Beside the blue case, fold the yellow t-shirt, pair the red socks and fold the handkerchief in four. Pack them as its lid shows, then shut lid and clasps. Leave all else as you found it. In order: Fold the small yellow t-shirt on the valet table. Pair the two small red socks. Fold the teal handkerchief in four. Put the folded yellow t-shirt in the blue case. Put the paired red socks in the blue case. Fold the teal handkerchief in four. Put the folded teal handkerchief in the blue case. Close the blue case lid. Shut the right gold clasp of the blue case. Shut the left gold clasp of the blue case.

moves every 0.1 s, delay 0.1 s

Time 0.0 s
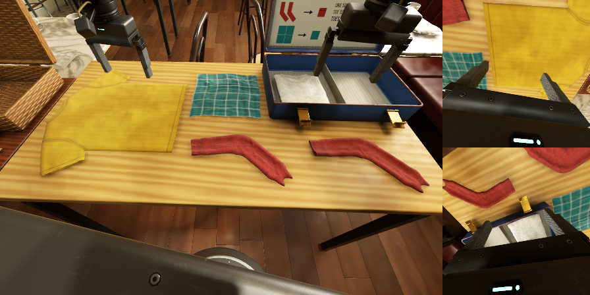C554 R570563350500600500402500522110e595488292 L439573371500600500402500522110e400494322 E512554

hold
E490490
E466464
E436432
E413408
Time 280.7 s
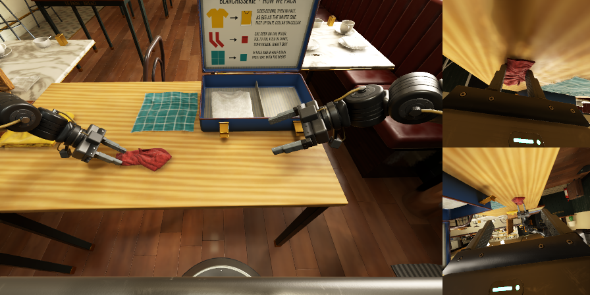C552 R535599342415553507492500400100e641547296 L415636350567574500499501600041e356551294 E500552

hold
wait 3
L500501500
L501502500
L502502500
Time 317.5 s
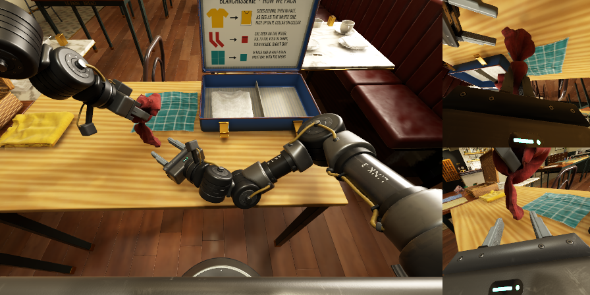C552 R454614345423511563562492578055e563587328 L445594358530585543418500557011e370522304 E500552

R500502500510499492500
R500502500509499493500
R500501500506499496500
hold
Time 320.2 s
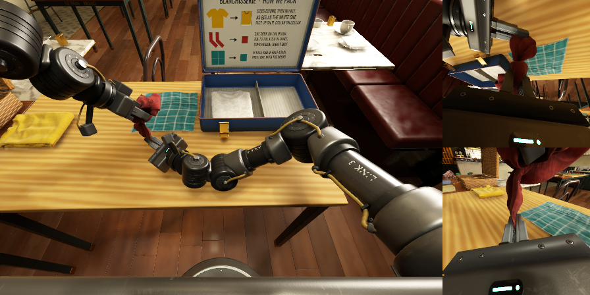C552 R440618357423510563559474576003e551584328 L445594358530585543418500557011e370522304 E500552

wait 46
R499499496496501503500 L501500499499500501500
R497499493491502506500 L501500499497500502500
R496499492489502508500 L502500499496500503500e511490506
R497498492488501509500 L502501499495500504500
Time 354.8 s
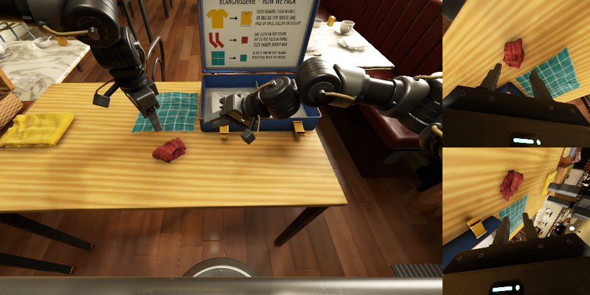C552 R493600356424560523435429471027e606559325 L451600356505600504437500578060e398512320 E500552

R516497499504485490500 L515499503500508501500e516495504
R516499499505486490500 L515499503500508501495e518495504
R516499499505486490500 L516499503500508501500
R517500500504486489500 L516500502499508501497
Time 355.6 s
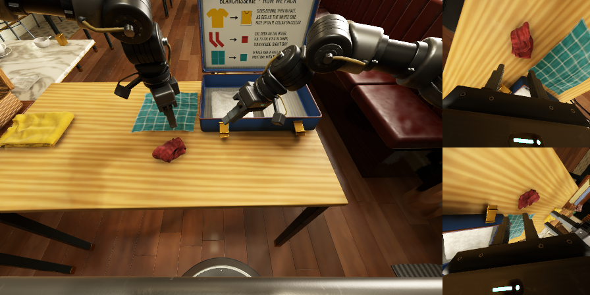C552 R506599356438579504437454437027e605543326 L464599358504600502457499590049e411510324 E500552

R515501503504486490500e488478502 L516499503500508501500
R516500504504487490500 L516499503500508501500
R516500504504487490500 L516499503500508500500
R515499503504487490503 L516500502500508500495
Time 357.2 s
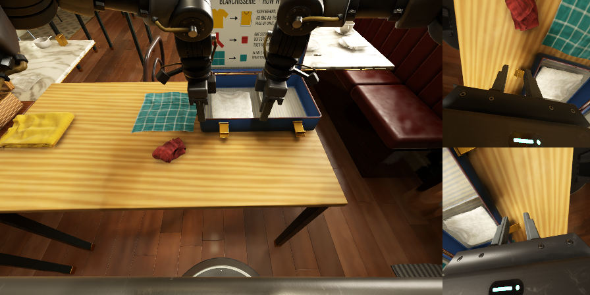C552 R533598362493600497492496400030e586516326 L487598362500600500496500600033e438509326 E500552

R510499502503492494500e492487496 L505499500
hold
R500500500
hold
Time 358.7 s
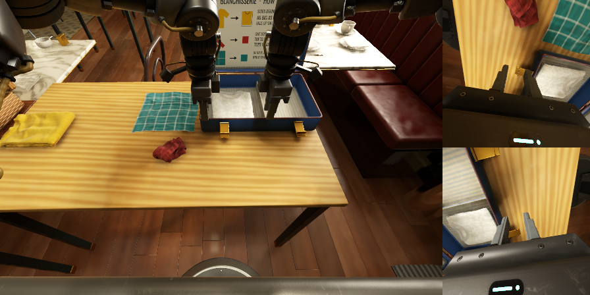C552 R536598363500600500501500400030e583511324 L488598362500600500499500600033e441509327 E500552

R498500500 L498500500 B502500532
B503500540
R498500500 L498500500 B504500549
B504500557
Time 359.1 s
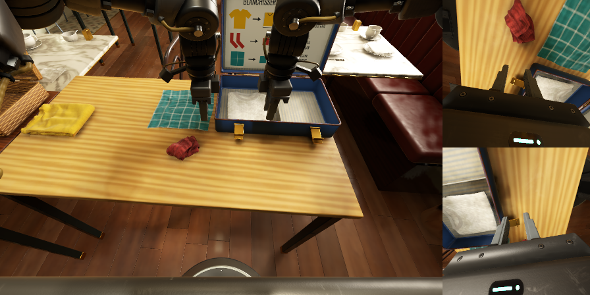C552 R536598363500600500501500400030e584511323 L488598362500600500499500600033e442509327 E500552

B504500563
B505500569
R499499500 L499499499 B506500574
B506500578
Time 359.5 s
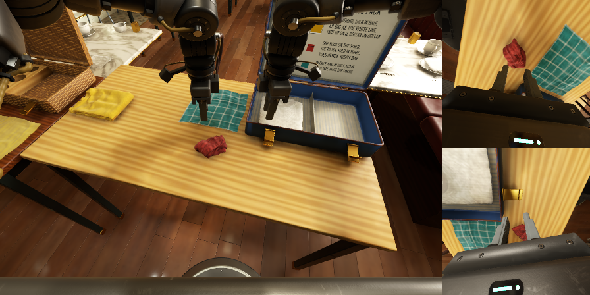C552 R536598363500600500501500400030e585511322 L488598362500600500499500600033e443509328 E500552

R499500500 L499500500 B506500581
B506501583
B506501585
B506501585
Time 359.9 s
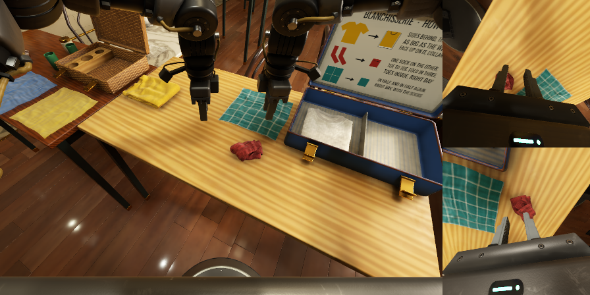C552 R536598363500600500501500400030e585511322 L488598362500600500499500600033e443509328 E500552

B506501581
B506501580
B505501575
B505501572
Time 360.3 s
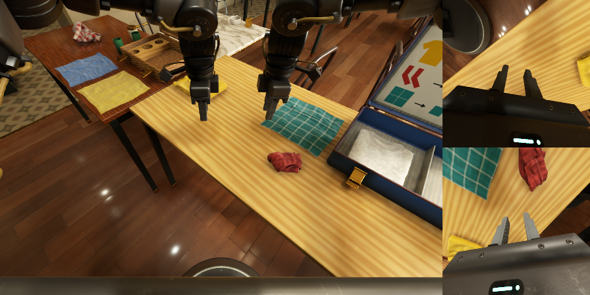C552 R536598363500600500501500400030e585511322 L488598362500600500499500600033e443509328 E500552

R500499499 B505501566
B505500561
B504500553
B503500545
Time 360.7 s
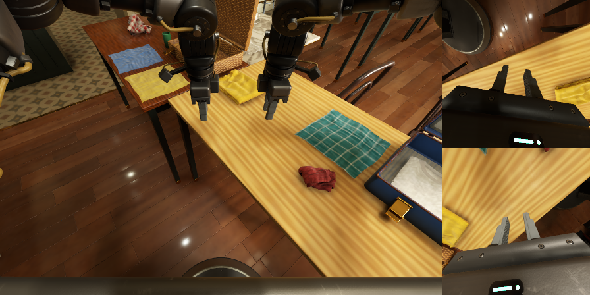C552 R536598363500600500501500400030e584511323 L488598362500600500499500600033e442509327 E500552

R502500499 L502499499 B502500537
B502500528
B501500519
R501500500 B501500509
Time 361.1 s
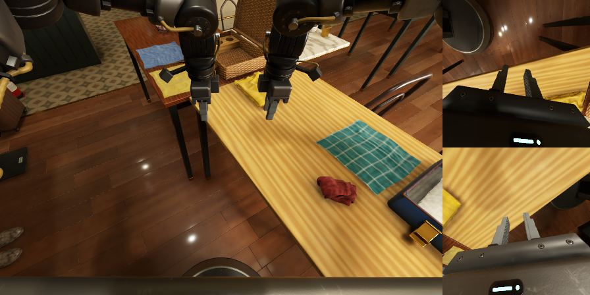C552 R536598363500600500501500400030e583511324 L488598362500600500499500600033e441509327 E500552

L501500500 B504500502
B514500500
R501500501 B526500499
B538500499
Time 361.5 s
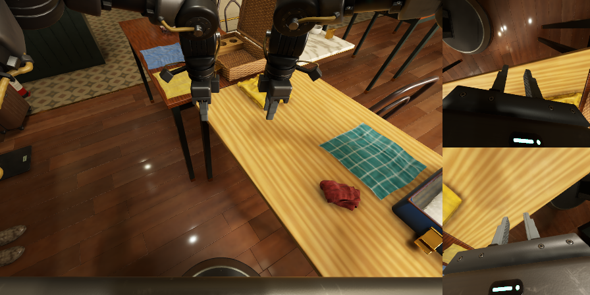C552 R536597363500600501501501400030e582511325 L488597363500600500499500600033e440509327 E500552

B549500500
L500502503 B556500500
B563500500
B566500500
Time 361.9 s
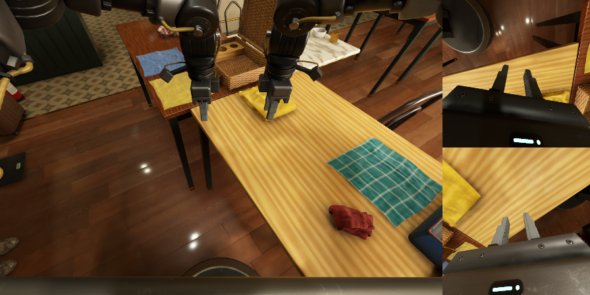C552 R537598363500600500501500400030e582511322 L488598363500600500499500600033e440509323 E500552

B566500500
B562500500
B557500501
B550500501
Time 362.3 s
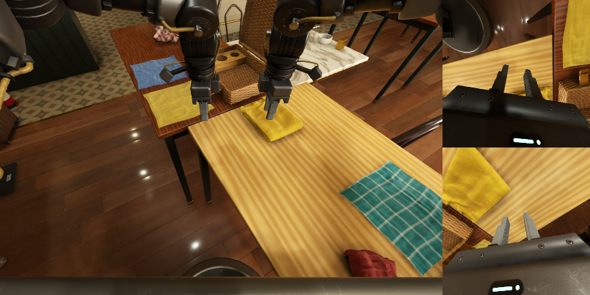C552 R537598363500600500501500400030e582511321 L488598362500600499499501600033e440509322 E500552

B541500500
B530500500
B518500500
B506500499
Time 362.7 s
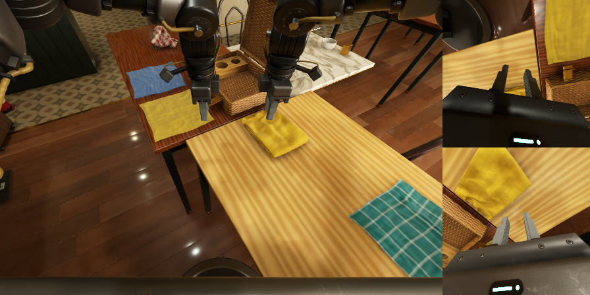C552 R537598363500600500501500400030e582511323 L488598362500600499499501600033e440509324 E500552

B500500493
B500500485
B502500474
R502502502 L502501502 B503500464
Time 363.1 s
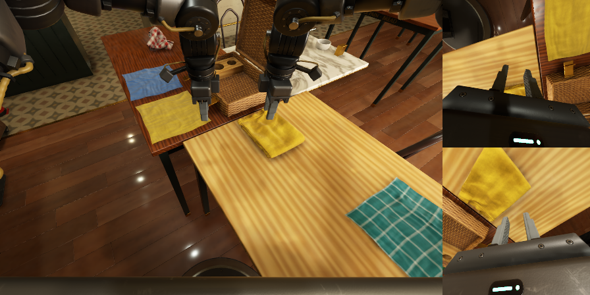C552 R537597363500600500501500400030e582511326 L489598363500600500499500600033e440509327 E500552

L502501502 B504500455
R502500499 B504500448
B504500441
L501499499 B504500434
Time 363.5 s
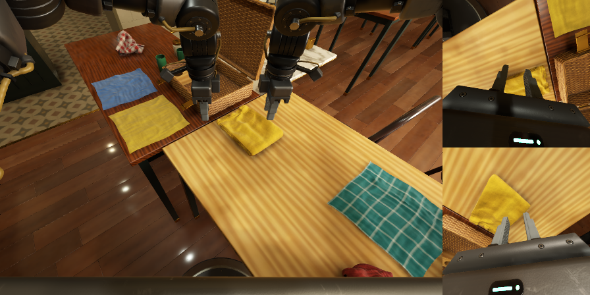C552 R537598363500600500501500400030e580511326 L489598363500600500499500600033e438509325 E500552

B505500429
R501500500 B506500424
B506500420
L501500499 B506500417
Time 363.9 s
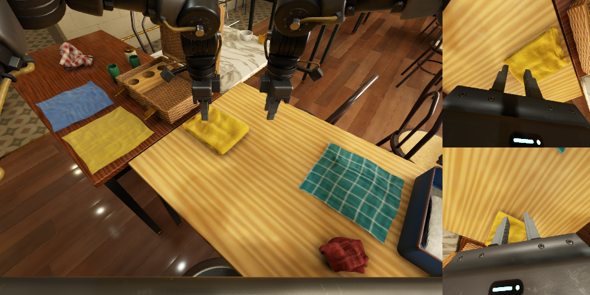C552 R537598363500600500501500400030e580511327 L489598363500600500499500600033e438509324 E500552

B506500418
B507500417
B507500418
R500500500 B506500418
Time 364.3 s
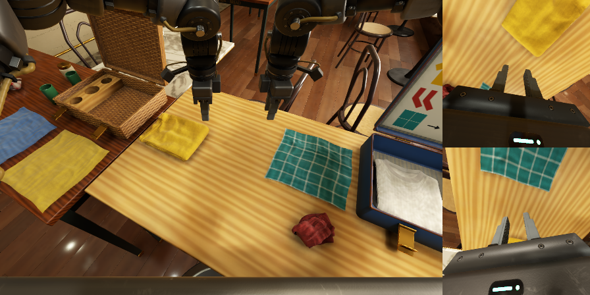C552 R537598363500600500501500400030e580511327 L489598362500600500499500600033e438509324 E500552

B505500424
L500499499 B505500428
L499499499 B505500434
B505500440
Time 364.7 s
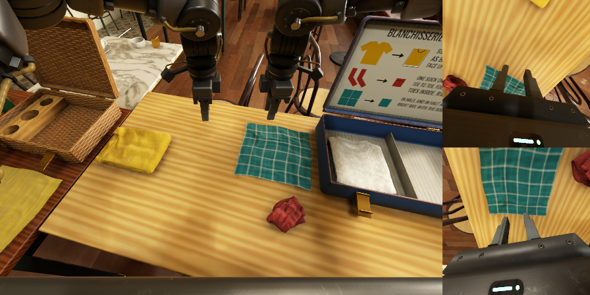C552 R537598363500600500501500400030e580511326 L489598362500600500499500600033e438509325 E500552

B505500448
R499500500 L499500500 B504500456
B503500464
R498499499 B502500475
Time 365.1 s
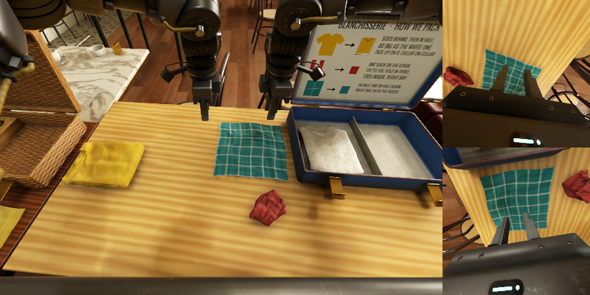C552 R537598363500600500501500400030e582511325 L489598362500600500499500600033e439509325 E500552

L498499499 B501500484
R497499500 L497500500
L498500500
R499500500
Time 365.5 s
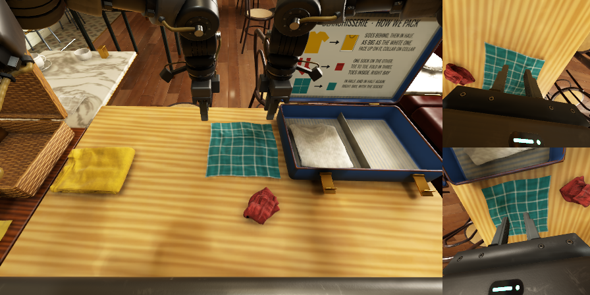C552 R536598363500600500501500400030e583511325 L488598363500600500499500600033e440509326 E500552

hold
hold
hold
R502507500 L501507500
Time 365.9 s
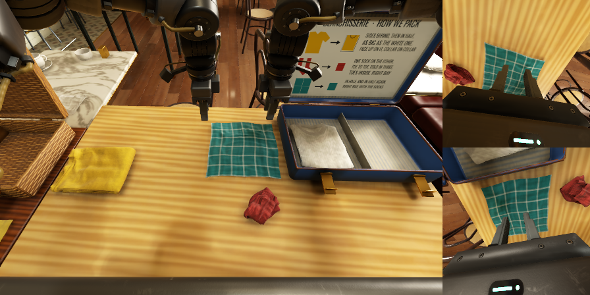C552 R536598363500600500501500400030e582511325 L488598362500600500499500600033e440509326 E500552

R503515499 L502515500
R506522499500501500500 L504522501500501500500
R507525500 L505525502500501500497
R508529499500501500500 L506528501500501500500
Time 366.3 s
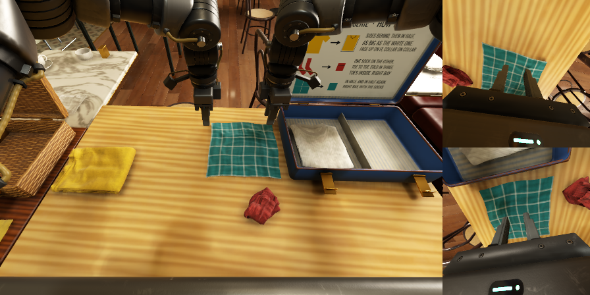C552 R538604363500600500500500400030e584515326 L490605363500600500499500600033e441513328 E500552

R508531499500501500500 L506531500500501500500
R509533499500502500500 L506533501500502500500
R509533499 L506533502
R509533498500501500500e505519504 L506534501500501500500
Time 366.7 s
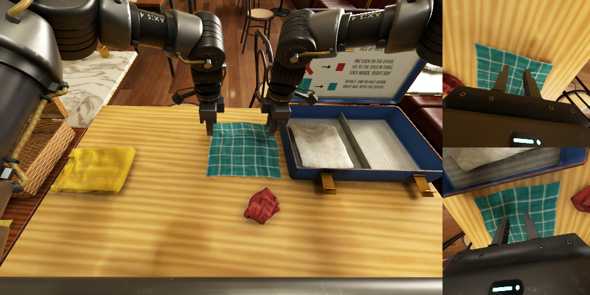C552 R542619362500600500498500400030e588525329 L492619363500600499501501600030e445524332 E500552

R508532499500501500500 L507532501501501500500
R508529499 L506529501e510518503
R507526499500501500500 L504526501500501500500
R506523499 L504523500
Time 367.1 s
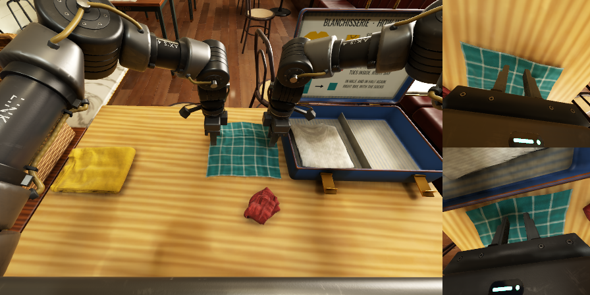C552 R545630362500600500497500400030e589531330 L495630364500600500502500600030e448531333 E500552

R505519499500501500500 L503519501500501500500
R503511499 L502510501
L501503500
hold
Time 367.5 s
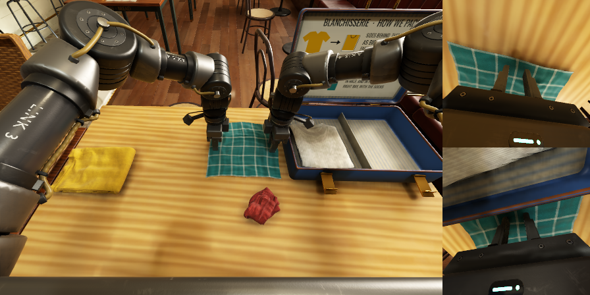C552 R547637361500600499496499400030e590537331 L496637364500600499504501600030e451536334 E500552

hold
hold
R500501501 L500501500
R500502500 L500502500
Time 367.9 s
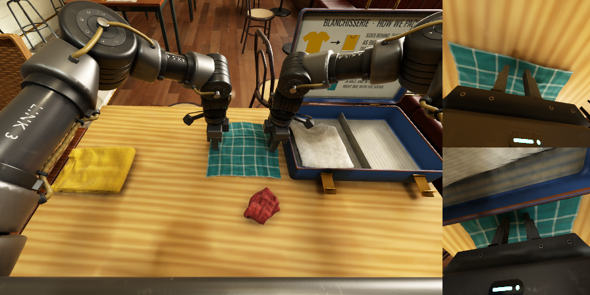C552 R547637361500600500496500400030e590537331 L496637364500600500504500600030e451536334 E500552

R500503500 L500503500
R500503500 L500503500
R500503500 L500503500
R499503500 L500503499
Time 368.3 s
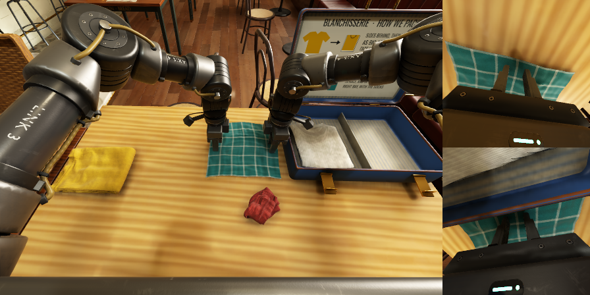C552 R547638362500600499496499400030e590538331 L496638364500600500504500600030e451538334 E500552

R499503500 L500503499
R500502500 L500503500
R500502499 L500503500
R500503500 L499504500
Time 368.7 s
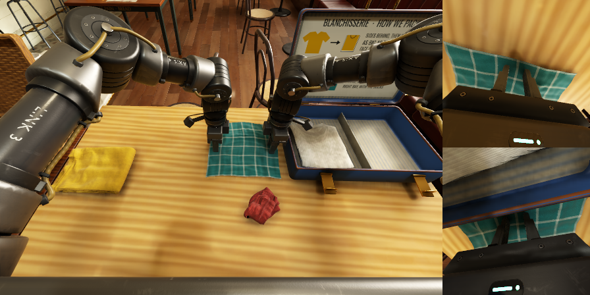C552 R547639362500600500496500400030e590538331 L496639364500600500504500600030e451538334 E500552

R500503500500500500500
R500503500500500500496 L499503500500500500496
hold
hold
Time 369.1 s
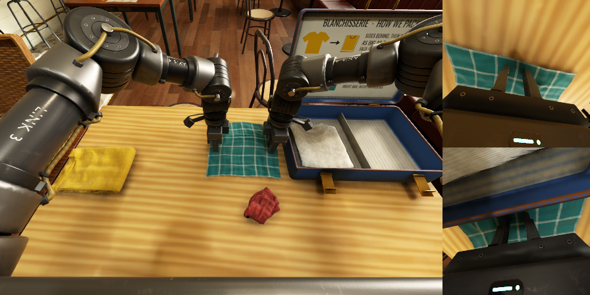C552 R547639362500600500496500400030e590539331 L496639364500600500504500600030e451538334 E500552

hold
R501503500500500500496 L500503500500500500496
hold
R501503500500500500496 L500503501500500500496
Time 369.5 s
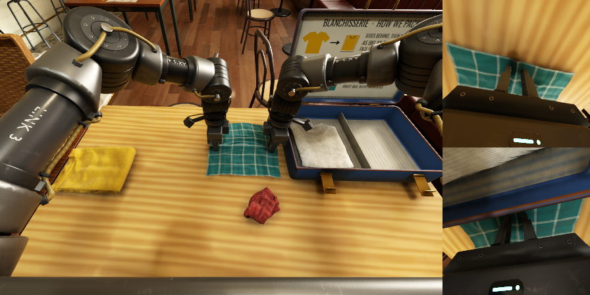C552 R547639362500600500496500400023e590539331 L496639364500600500504500600022e451538334 E500552

hold
R500503501500500500496 L500503501500500500496
hold
R500503501500500500496 L499503500500500500496
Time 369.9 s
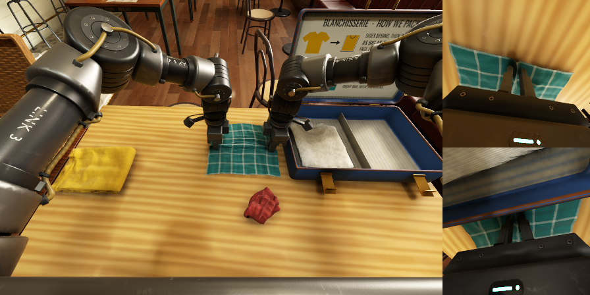C552 R547639362500600500496500400016e590539332 L496639364500600500504500600015e451538334 E500552

hold
R501503500500500500497 L500503501500500500497
hold
R501503501500500500497
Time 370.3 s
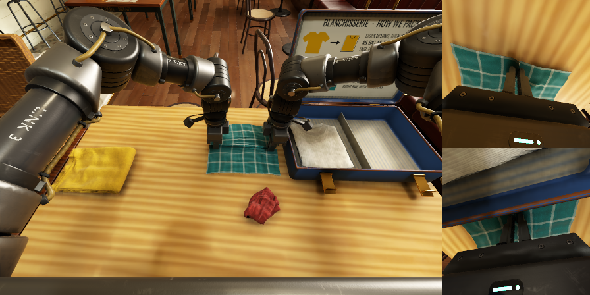C552 R547639362500600500496500400009e590539331 L496639364500600500504500600007e451538334 E500552

hold
R500503501499500500506
hold
R501503500500500500500
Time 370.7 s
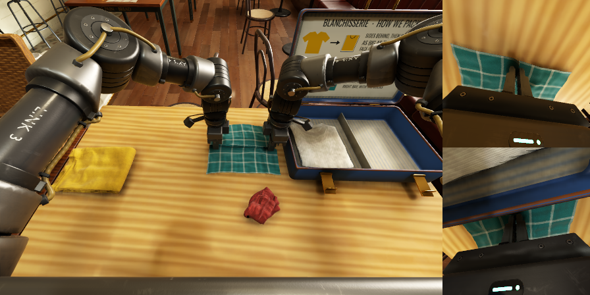C552 R546639362500600500496500400008e590539332 L496639364500600500504500600007e451538334 E500552

R501503500500500500497
hold
hold
hold
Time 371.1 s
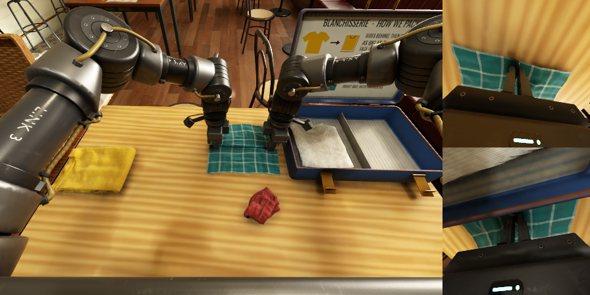C552 R547639362500600500496500400003e590539331 L496639364500600500504500600007e451538334 E500552

R501503500500500500507
hold
hold
hold
R501503500500500500497
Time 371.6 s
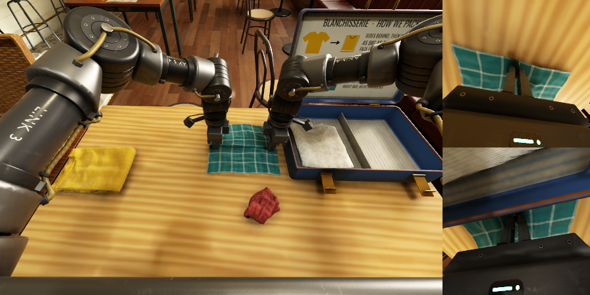C552 R547639362500600500496500400008e590539331 L496639364500600500504500600007e451538334 E500552

hold
hold
R501503500499500500509
hold
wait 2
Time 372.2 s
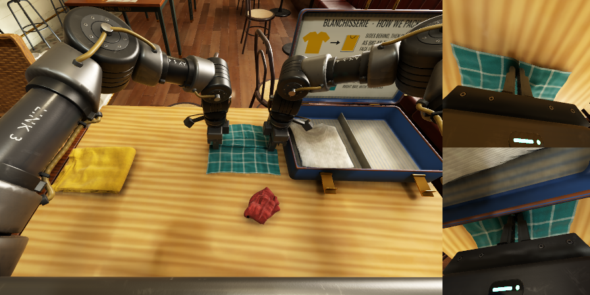C552 R547639362500600500496500400008e590539331 L496639364500600500504500600007e451538334 E500552

R501504500500500500495 L499504501500500500495
hold
R501503500 L500503501
hold
hold
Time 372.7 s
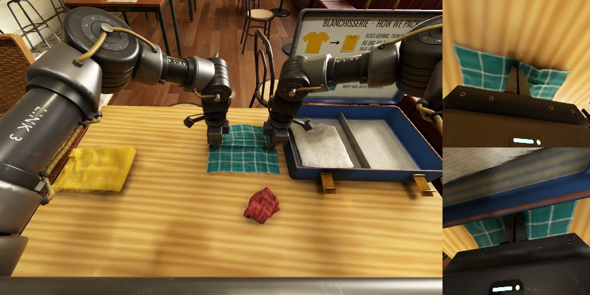C552 R547639362500600500496500400002e590539331 L496639364500600500504500600002e451538335 E500552

R501504501
R501503501
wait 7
R501498501 L499498501
R501492501500501500500 L499492501499501500500
R500486501 L499486502
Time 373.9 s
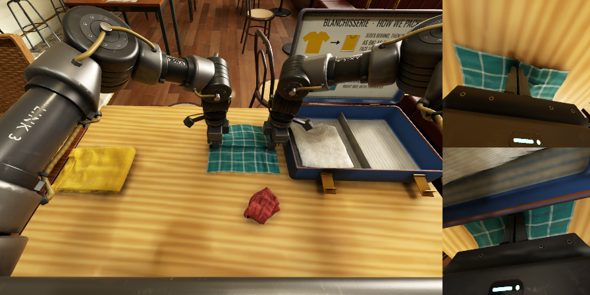C552 R547638362500600500496500400002e590538331 L496638364500600500504500600002e451538334 E500552

R500483499500501500500 L499483501500502500500
R500483499500502499500 L499483501
R500483500 L499483503500502500500
R499483501500502500500 L499483504500502500500
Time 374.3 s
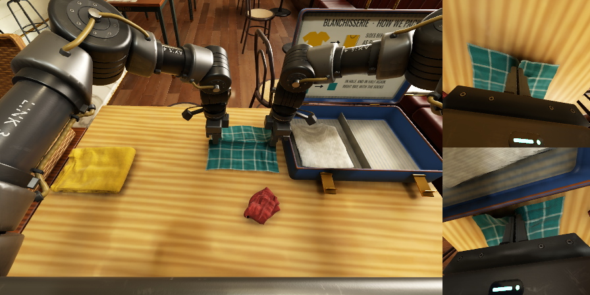C552 R547632362500600500494500400002e591534330 L496632365500600500506500600002e450534334 E500552

R499481502500503500500 L499481506501503500500
R499478502501504500500 L499478508501504500500
R498477503502504499500 L499477510502504500500
R498477505503504499500 L498477513503504500500
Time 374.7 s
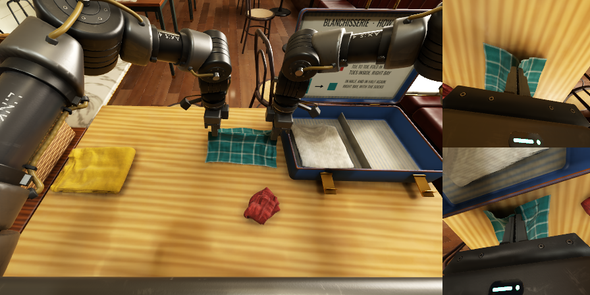C552 R546622363500600502489502401002e591528329 L495622368501600501512498599002e449527332 E500552

R497478506503505499500e497483496 L498478515504505500500
R497479507504505499500 L498479516504505500500
R497482508504505499500 L498482517504505500500
R497484509504505499500 L498484518504505499500
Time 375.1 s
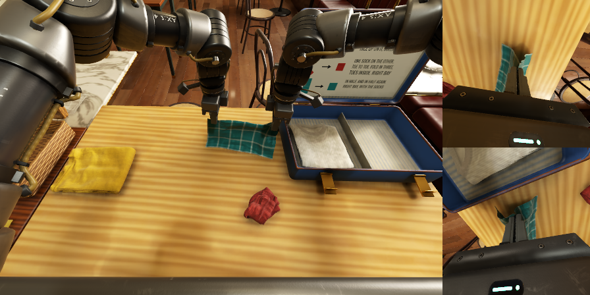C552 R545614365501600506483507402002e590523327 L495614374501600506517494598002e450523331 E500552

R497486511504505499500 L498486519504505499500
R496487513504505499500 L498487521504505499500e504493497
R496488514504505499500 L498488523504505499500
R496490515504505499500 L498490524505505499500
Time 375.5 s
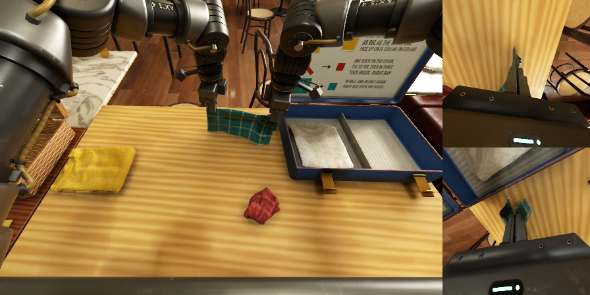C552 R543609370503599512475512404002e588520327 L494609382503599511524488596002e451520330 E500552

R496491515505505499500 L497491524505505499500e501506502
R497495510 L498495516
R498498504
hold
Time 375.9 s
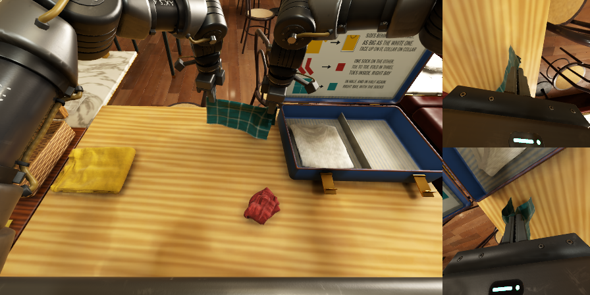C552 R542606375505599516471517406002e584518327 L494606390505599516529483594002e452521330 E500552

L500499499
hold
hold
hold
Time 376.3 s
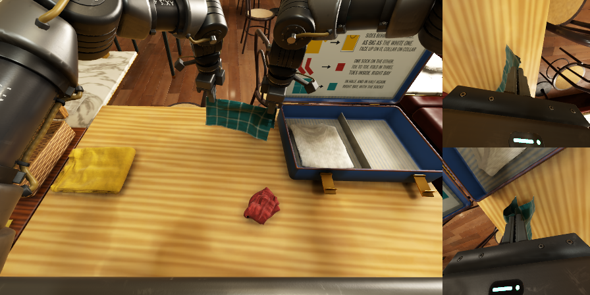C552 R542606375505599517471517406002e584518327 L493606390505599516529483594002e452521330 E500552

hold
hold
hold
hold
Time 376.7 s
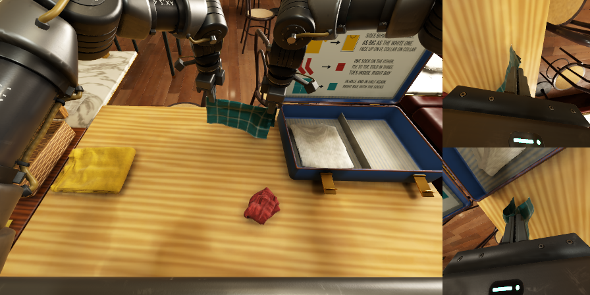C552 R542606375505599516471517406002e584518327 L493606390505599516529483594002e452521330 E500552

hold
hold
hold
hold
